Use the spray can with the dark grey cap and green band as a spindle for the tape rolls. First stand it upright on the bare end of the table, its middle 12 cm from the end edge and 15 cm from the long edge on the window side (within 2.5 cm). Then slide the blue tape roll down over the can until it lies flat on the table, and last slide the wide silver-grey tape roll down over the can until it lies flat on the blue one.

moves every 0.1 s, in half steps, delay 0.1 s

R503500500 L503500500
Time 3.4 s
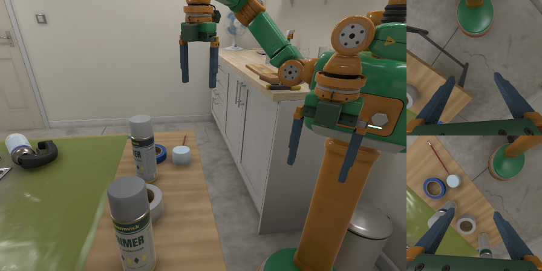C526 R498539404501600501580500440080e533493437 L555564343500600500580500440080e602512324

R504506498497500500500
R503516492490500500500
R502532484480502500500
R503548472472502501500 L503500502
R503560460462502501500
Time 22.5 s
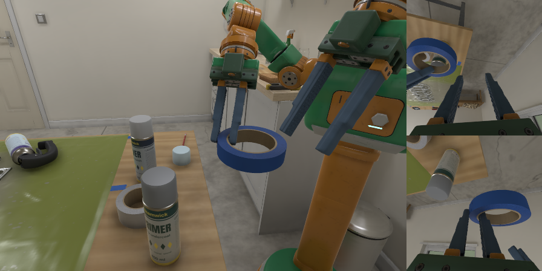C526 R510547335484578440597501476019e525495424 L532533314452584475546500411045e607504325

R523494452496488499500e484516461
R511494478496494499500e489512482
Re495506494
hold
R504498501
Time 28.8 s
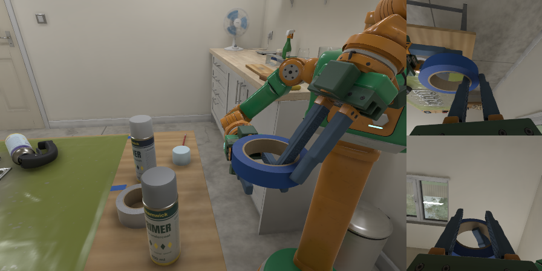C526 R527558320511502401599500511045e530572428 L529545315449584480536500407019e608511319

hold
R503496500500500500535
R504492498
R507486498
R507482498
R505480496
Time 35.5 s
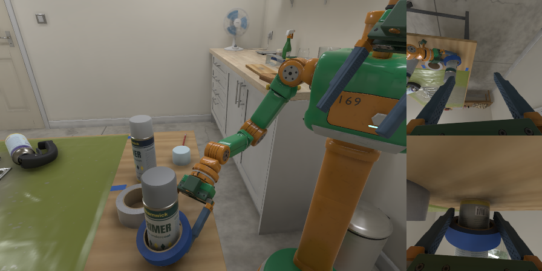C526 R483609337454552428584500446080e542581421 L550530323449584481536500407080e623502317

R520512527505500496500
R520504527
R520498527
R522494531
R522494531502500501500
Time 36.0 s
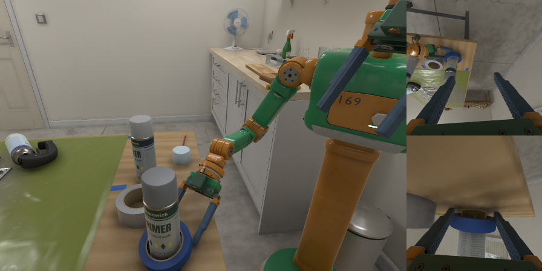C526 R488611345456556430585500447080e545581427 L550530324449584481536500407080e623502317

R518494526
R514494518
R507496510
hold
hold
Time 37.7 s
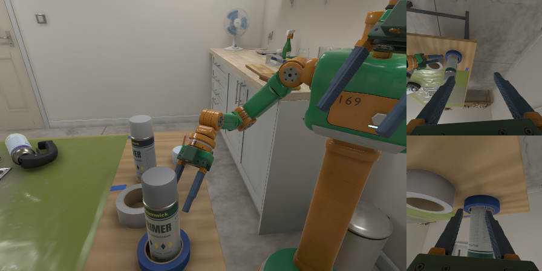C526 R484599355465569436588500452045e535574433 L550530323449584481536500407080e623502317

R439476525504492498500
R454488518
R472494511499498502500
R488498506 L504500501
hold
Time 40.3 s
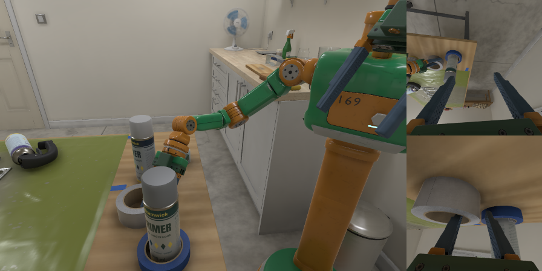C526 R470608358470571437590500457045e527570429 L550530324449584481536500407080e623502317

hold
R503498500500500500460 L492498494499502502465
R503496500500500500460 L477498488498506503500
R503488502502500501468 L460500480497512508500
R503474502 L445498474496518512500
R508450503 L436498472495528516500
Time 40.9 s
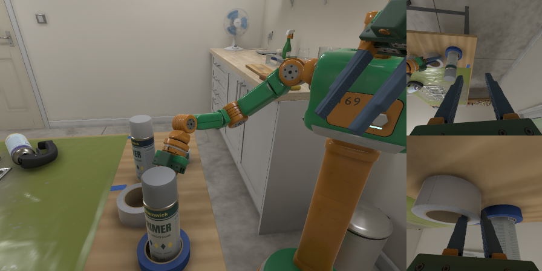C526 R470606358470572437590500457023e527569429 L543529320445582483530500405045e620503317

R514424505502496501500 L433496473496536519500
R518408509503492502500 L441496479497538518500
R520396507502490504500 L453498483496534515500
R521394505502490504500 L465500487499524512500
R522394504502488504500 L477500491498514509500
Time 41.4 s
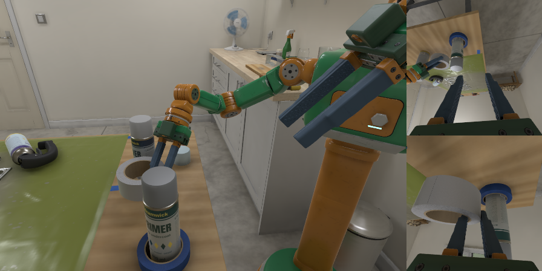C526 R474584359472573438592503461023e522562432 L526529314432574501499501400045e612510317

R526394499502484504500 L491498496499508504500
R533396492501482506500 L500498500
R544402481499480504500e474458471 L504498501499500502500
R556410472499476502500e477464458
R570424462499474502500
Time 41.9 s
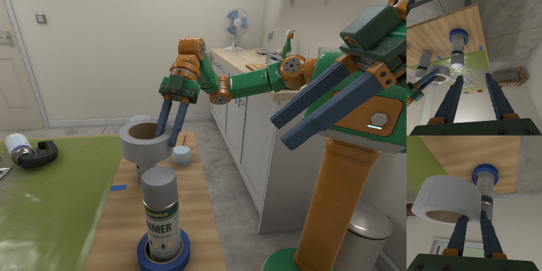C526 R482558357479574436597506475023e515549429 L524529313431572504494500400045e609511318

R581436455499474502500e484468458
R588452448498472499500e488474459 L503500502
R594466448497470498500e492478464
R601478445497468498500e495486459
R601486445498466496500
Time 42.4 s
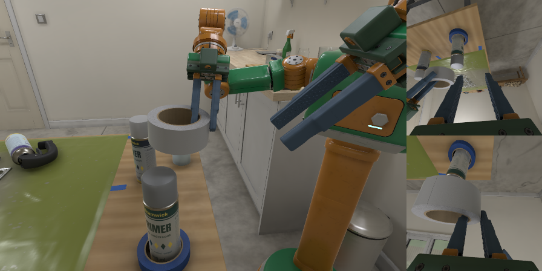C526 R504545345495574433600506499023e511541418 L524529313431572504494500400045e609511318

R603490445496466495500
R602492446496466495500
R599492451496468495500
R592492456499472494500
R571492468498478496500
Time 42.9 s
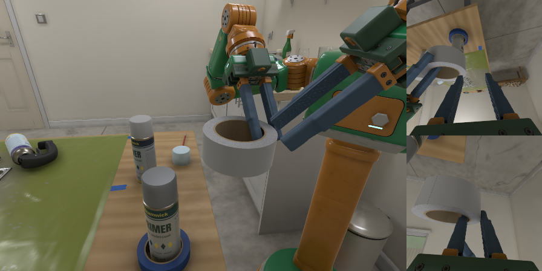C526 R530543331519573434596501528023e512540403 L524529313431572504494500400045e609511318

R547492480497484498500
R524494491
R511498498
hold
hold
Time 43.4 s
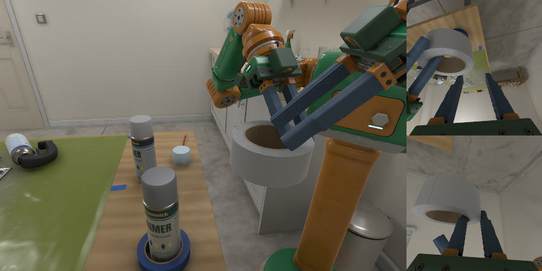C526 R538543327526572435593500537023e514540396 L524529313431572504494500400045e609511318

hold
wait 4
L504506505
L503516510
L502528511
L502538511
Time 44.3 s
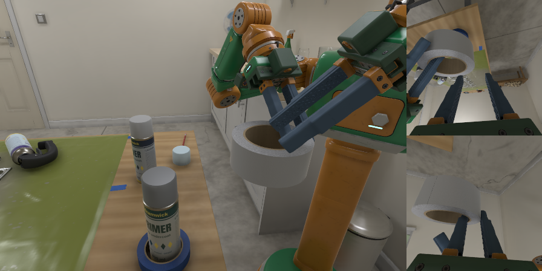C526 R538543327526572435593500537023e514540396 L524530314431572504494500400045e610512317

L501540508
L504536505
L505526504e508510493
L504514501
L503506502
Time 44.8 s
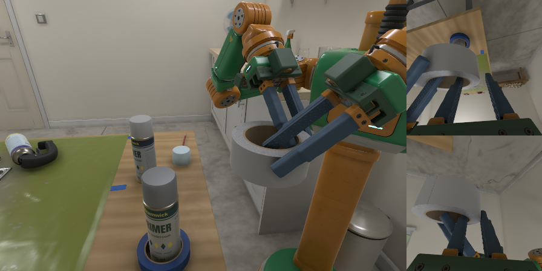C526 R538543327526572435593500537023e514540396 L523540316431572504494500400045e612517314

hold
hold
hold
L504498501500500500460
L504498501500500500460
L504500501500500500460
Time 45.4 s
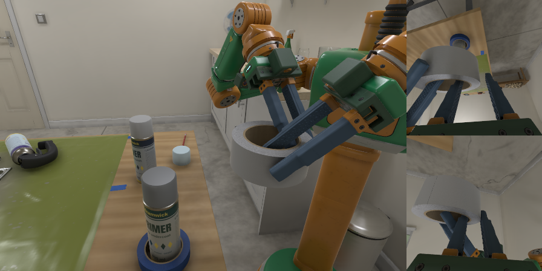C526 R538543327526572435593500537023e514540396 L523541316431572504494500400043e612517314

L504500501499498502478
hold
L503500502500500500500
R502498501
hold
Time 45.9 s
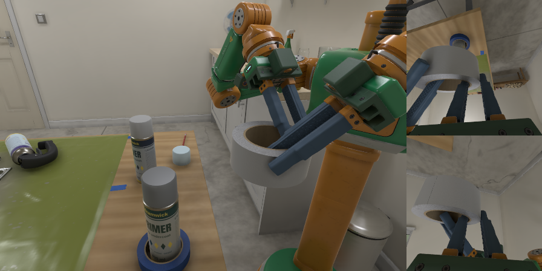C526 R538543327526572435593500537023e514540396 L523541316431572504494500400022e612517314

hold
R502500501500500500522
hold
hold
hold
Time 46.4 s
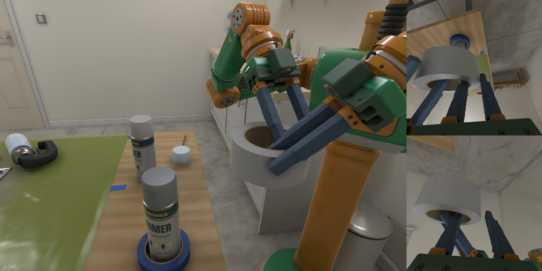C526 R538543327527572435593499537045e514540396 L523541316431572504494500400022e612517314

R504496501
R504486501
R505474504
R502460507496498499500e494472508 L504498501
R496454512490498497500
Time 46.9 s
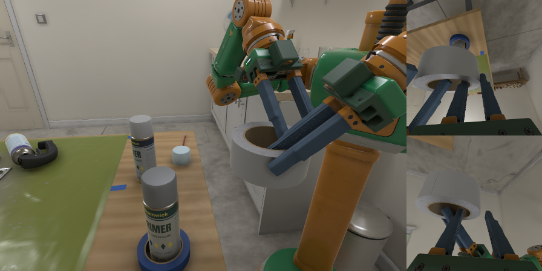C526 R538539327527571435593500538045e514538395 L523541316431572504494500400022e612517314

R488464523482496491500
R482478531474494488500
R473488537468494489500
R467494541467494488500
R465502541467496488500
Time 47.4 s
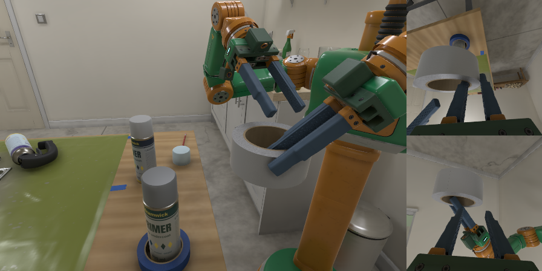C526 R532531335535553423591500542045e511541407 L523541316431572504494500400022e612517314

R461506539466498489500
R459516535464500491500
R463530527467504491500
R470548517468508489500
R480566507471512489500
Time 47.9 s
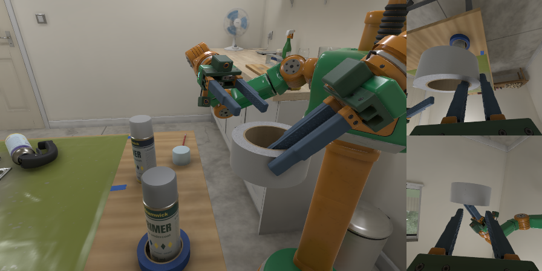C526 R521536344540521411591504541045e518558424 L523541316431572504494500400022e612517314

R495582496478516489500
R508588486486518489500
R519570472493514492500
R524550458498510496500
R523528445
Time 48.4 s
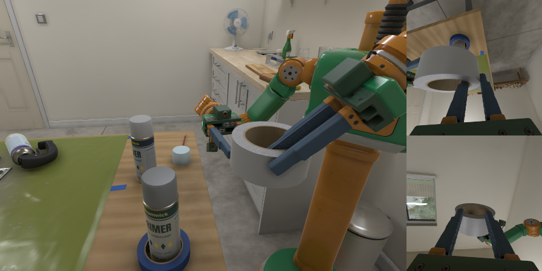C526 R522555339528502404596501528045e538578426 L523541316431572504494500400022e612517314

R522510437
R522502434
R520498440
R515498456
R510498473
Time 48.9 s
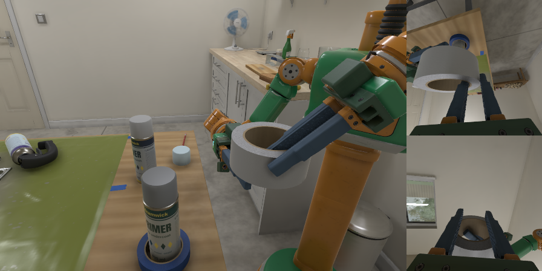C526 R527558323527502404596500527045e540580416 L523541315431572504494500400022e612517314

R507498488
hold
hold
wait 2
R504496501500500500536
R504494501
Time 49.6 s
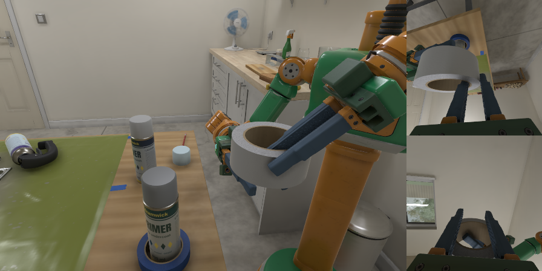C526 R528557320527502404596500527045e539580413 L523541316431572504494500400022e612517314

R504488501
R506484499498500499500
R506482499
R504482501
R504486501
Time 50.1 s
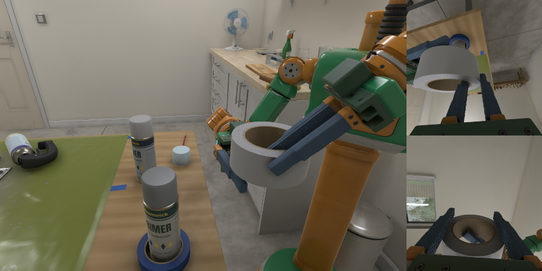C526 R528554320527501404596500527080e538580413 L523541316431572504494500400022e612517314

R504490501
hold
hold
hold
L504498501499500502540
L504498501499500502540
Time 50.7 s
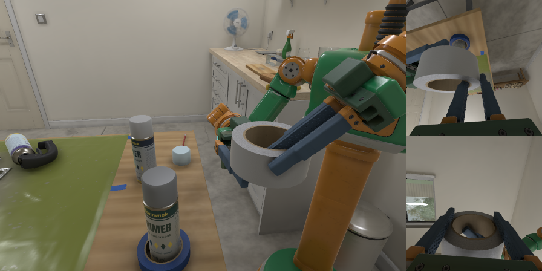C526 R528552320527501404596500527080e538579412 L523541316431572504494500400022e612517314

L504500501500500500540
L502500501500500500530
R502498501
hold
L504492501
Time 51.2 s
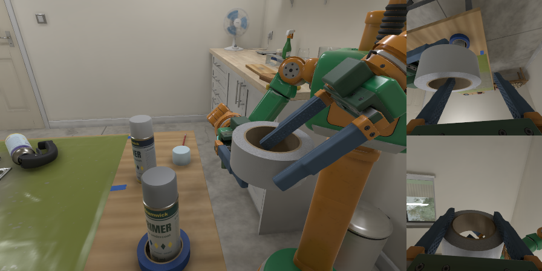C526 R528552320527501404596500527080e538579412 L523541316431572504494500400080e612517314

L504480501
L509464504
L518452509
R500498503500502500500 L536450515
R493498502500506500500 L556458522502500501500
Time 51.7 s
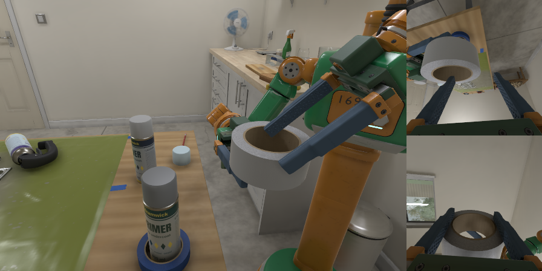C526 R528552320527501404596500527080e537579412 L525534316431572504494500400080e612514315

R482498504500512500500 L568470526
R468498506500518500500 L573478529
R454500508500524500500 L564484528e548490489
R444500511500528500500 L547490520
R438498514502530501500 L528496513
